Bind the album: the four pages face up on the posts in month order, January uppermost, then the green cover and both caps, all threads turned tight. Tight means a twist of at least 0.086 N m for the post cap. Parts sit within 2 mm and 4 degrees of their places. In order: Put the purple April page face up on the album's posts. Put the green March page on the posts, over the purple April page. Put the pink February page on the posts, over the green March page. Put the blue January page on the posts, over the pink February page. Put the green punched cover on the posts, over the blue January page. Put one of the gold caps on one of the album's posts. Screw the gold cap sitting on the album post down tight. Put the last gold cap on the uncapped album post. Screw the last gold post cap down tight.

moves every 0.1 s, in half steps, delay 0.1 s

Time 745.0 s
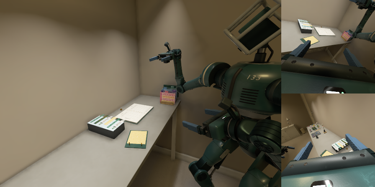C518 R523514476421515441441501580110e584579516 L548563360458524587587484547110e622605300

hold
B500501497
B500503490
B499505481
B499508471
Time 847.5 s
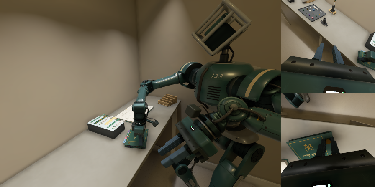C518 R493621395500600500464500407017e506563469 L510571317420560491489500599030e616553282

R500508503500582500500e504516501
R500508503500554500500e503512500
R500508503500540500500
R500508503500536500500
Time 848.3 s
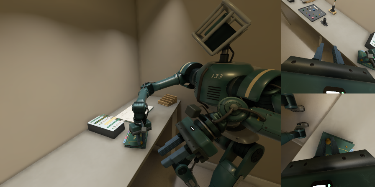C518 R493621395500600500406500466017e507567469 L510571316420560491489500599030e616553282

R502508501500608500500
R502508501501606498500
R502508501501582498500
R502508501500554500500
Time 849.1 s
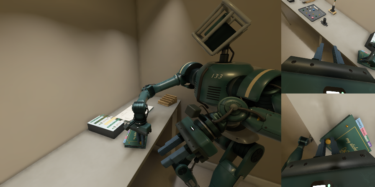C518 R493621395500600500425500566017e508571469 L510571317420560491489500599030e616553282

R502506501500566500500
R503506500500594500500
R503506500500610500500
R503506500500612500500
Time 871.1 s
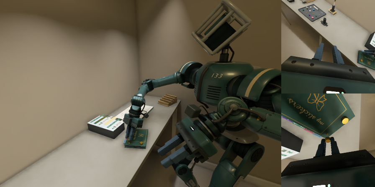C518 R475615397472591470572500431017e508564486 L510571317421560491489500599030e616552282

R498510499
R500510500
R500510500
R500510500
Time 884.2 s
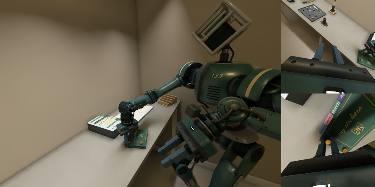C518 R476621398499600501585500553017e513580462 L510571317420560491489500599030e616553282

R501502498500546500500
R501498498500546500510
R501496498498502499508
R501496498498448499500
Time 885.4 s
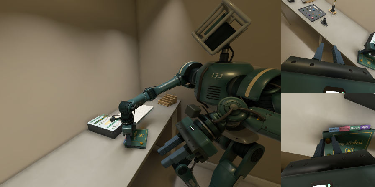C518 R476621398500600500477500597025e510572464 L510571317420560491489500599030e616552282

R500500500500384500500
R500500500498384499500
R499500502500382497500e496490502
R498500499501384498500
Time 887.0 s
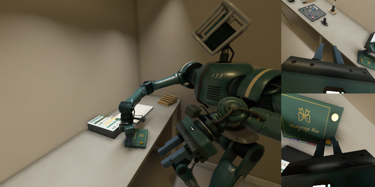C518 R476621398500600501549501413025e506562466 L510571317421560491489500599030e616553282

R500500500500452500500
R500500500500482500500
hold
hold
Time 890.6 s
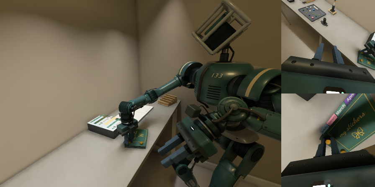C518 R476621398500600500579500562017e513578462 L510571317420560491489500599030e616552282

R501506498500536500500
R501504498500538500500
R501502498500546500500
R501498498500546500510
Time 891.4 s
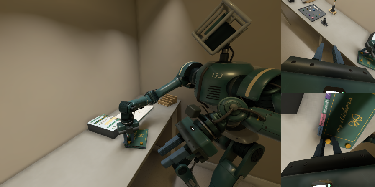C518 R476621398500600501586500550025e513579462 L510571316421560491489500599030e616553282

R499500502500384497500
R499500502500384500500
R500500500500384500500
R500500500501382498500
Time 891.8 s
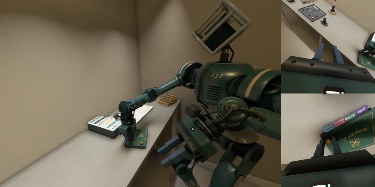C518 R476621398499600500520500598025e510574464 L510571317420560491489500599030e616553282

R500502500501382498500
R500500500500382497500e495486503
R500500500500384497500
R500500500498384499500
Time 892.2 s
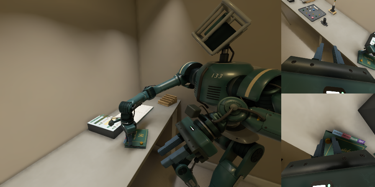C518 R476621398500600500438500579025e509571465 L510571317420560491489500599030e616552282

R499500502500384500500
R500500500500384500500
R500500500501384498500
R500500500501382498500
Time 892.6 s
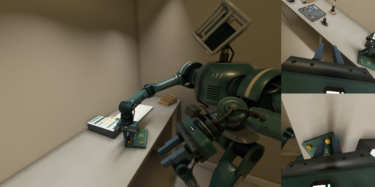C518 R476621398500600500400500505025e507567466 L510571317421560491489500599030e616552282

R500500500500382497500e497492500
R500500500500384497500
R500500500501384498500
R499500502500382500500
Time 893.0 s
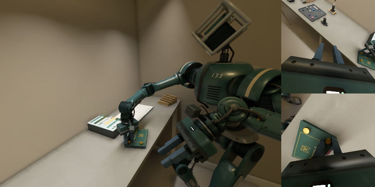C518 R476621398500600500431500428025e507565466 L510571317421560491489500599030e616552282

R500500500500384497500
R500500500500382497500
R500500500500384500500
R499500502500386500500
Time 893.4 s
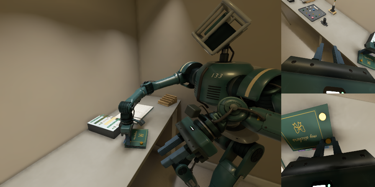C518 R476621398500600500510500401025e506562466 L510571316421560491489500599030e616552282

R500500500501400498500
R501500498501418498500
R500500500500450500500
R500500500
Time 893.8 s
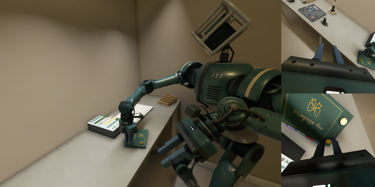C518 R476621398500600501570501429025e505560466 L510571316421560491489500599030e616552282

hold
hold
R500500500500516500475
R500500500500536500500
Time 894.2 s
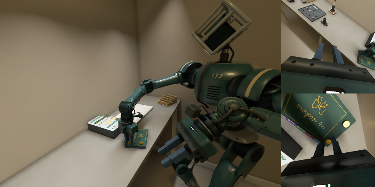C518 R476621398500600500572500430025e506560466 L510571316421560491489500599030e616552282

R500504500500568500500
R500508500500596500500e504516498
R500508500500608500500e506520499
R500508500499612502500e504518501
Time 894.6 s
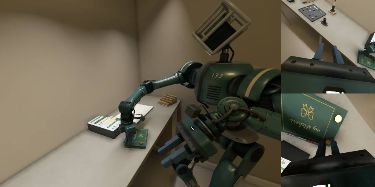C518 R476621398500600500524500403017e506563466 L510571317420560491489500599030e616552282

R500508500500612503500e504514501
R500508500500612500500e504514498
R500508500500614500500e506516499
R502508501500608500500
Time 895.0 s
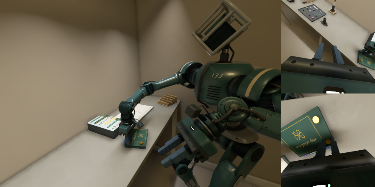C518 R476621398500600500445500416017e507565466 L510571317420560491489500599030e616552282

R502508501500582500500
R502508501500554500500
R502508501500540500500
R502508501500538500500
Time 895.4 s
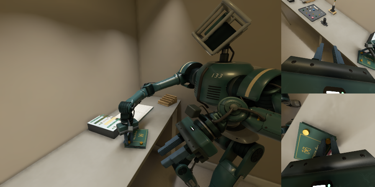C518 R476621398500600500410500456017e507566466 L510571317420560491489500599030e616552282

R502508501500538500500
R502508501500542500500
R502508501502566501500
R502508501502594501500
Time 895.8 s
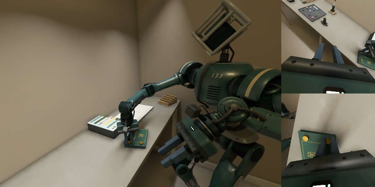C518 R476621398500600500401500487017e508568466 L510571317420560491489500599030e616552282

R502508501500610500500
R502508501500612500500
R502508501500612500500
R502508501500608500500e509524495
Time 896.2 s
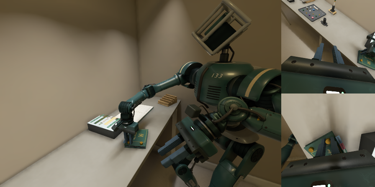C518 R475621398500600500421500561017e509570465 L510571317420560491489500599030e616552282

R503508500500582500500
R503508500500554500500
R503508500500540500500
R503508500500536500500
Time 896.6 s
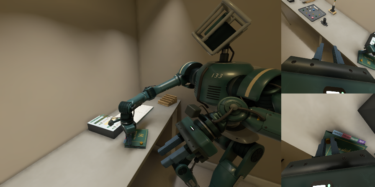C518 R475621398500600500464500593017e510573464 L510571317420560491489500599030e616552282

R503508500500536500500
R503506500500542500500
R503506500500568500500
R503506500500596500500
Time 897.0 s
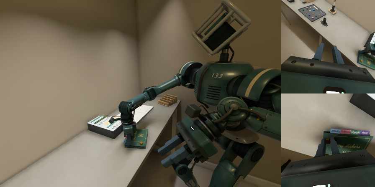C518 R475621398499600500495500600017e510574464 L510571317420560491489500599030e616552282

R503506500500608500500
R501506498500606500500
R501506498500582500500
R501506498500554500500
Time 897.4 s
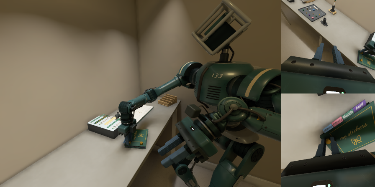C518 R476621398500600501568500573017e512577462 L510571317420560491489500599030e616552282

R501506498500540500500
R501506498499536502500
R501506498499536502500
R501506498500540500500e509516495
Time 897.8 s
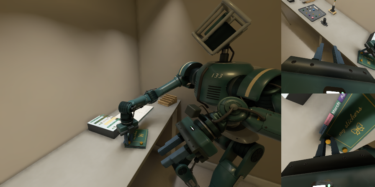C518 R476621398499600501586500551017e513579462 L510571317420560491489500599030e616552282

R501502498500548500500
R501498498500550500510
R501498498498524499508
R501498498498492499500
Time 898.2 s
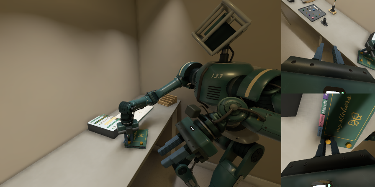C518 R476621398500600501597500524021e514581461 L510571316421560491489500599030e616553282

R500500500500476500500
R500500500500472500500
R499498502500472500500
R499498502500468500500
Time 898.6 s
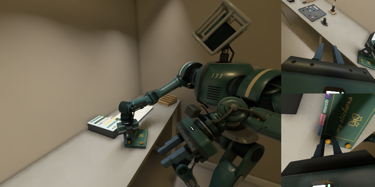C518 R476621398500600500592500540025e513580461 L510571316420560491489500599030e616553282

R500500500500436500500
R500500500500404500500
R500500500501388498500
R500500500501384498500
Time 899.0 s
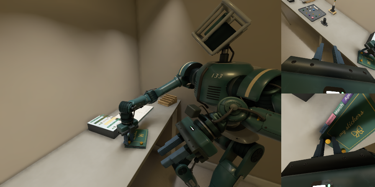C518 R476621398500600500558500581025e511576463 L510571317420560491489500599030e616553282

R500502500500384497500
R500500500500384497500
R500500500500384500500e495488503
R500500500500382500500
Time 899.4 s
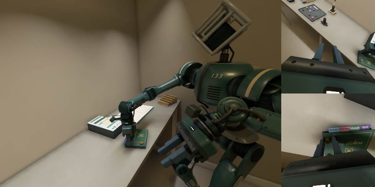C518 R476621398500600501477500597025e510572464 L510571317421560491489500599030e616552282

R499502502500382497500
R499500502500382497500
R500500500500382500500
R500500500500384500500
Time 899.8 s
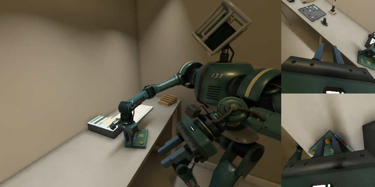C518 R476621398500600500411500546025e508569465 L510571317421560491489500599030e616552282

R500500500501386498500
R500500500500384497500
R500500500500384497500
R500500500501384498500e499494502
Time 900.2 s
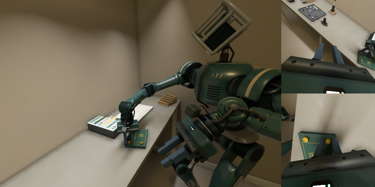C518 R476621398500600500407500463025e507565466 L510571316421560491489500599030e616552282

R500500500500384500500
R500500500500382497500
R499500502500384497500
R500500500501384498500
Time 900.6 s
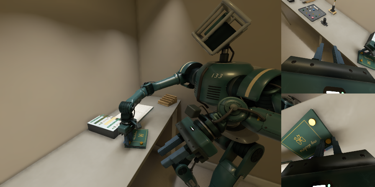C518 R476621398500600500467500406025e506564466 L510571317421560491489500599030e616552282

R500500500500382500500
R500500500498386499500
R500500500501398498500
R500498500501416498500
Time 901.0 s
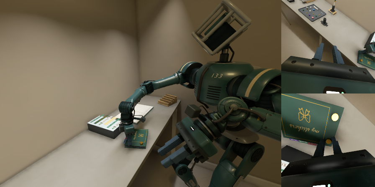C518 R476621398500600500548500413025e506561466 L510571317420560491489500599030e616552282

R500500500500450500500
hold
hold
hold
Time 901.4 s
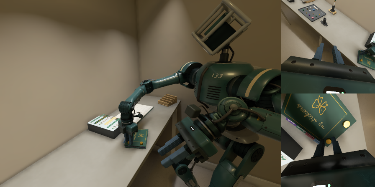C518 R476621398500600500573500431025e505560467 L510571317420560491489500599030e616552282

R501500498500516500475
R501500498500536500500
R500504500500568500500
R500508500500596500500
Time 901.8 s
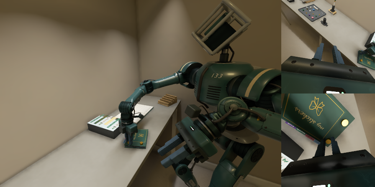C518 R476621398500600500559500419018e506561466 L510571317420560491489500599030e616552282

R499508502500610500500
R499508502500612503500e506520499
R499508502500614503500
R499508502500616500500
